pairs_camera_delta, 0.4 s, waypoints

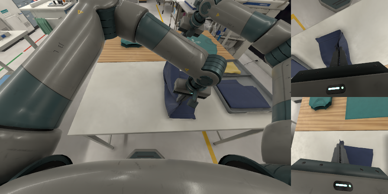R 209 -360 658, -26 12 96, 96 17 24, 3. L 182 16 520, 0 35 94, -97 -21 8, 4. Base. Head 0 54. Camera 1415, 0 -58 -82

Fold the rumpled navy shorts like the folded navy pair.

R: position x=+71 y=+17 z=+24 rotation rx=-0.3 ry=-2.4 rz=+1.7 grip=-3 | L: position x=+42 y=+10 z=+13 rotation rx=-1.9 ry=+5.8 rz=+14.4 grip=+2 | base forward=+0 left=+0 turn_left=+0.0
